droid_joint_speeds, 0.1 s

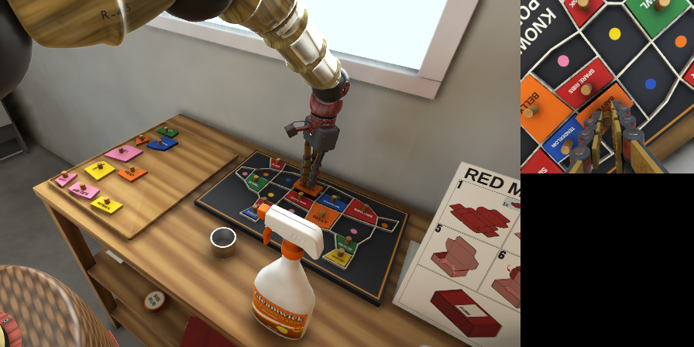R joints -2 48 22 57 0 52 29, 783 31 927, 0 0 -100, 45 89 0, 10. Torso joints 311. Base. Camera 216 -310 1450, 57 54 -63, 72 -69 6

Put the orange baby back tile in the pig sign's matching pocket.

[0.01, 0.00, 0.02, 0.01, 0.00, -0.03, -0.01, 1.00, 0.000, 0.000, 0.000, 0.00]
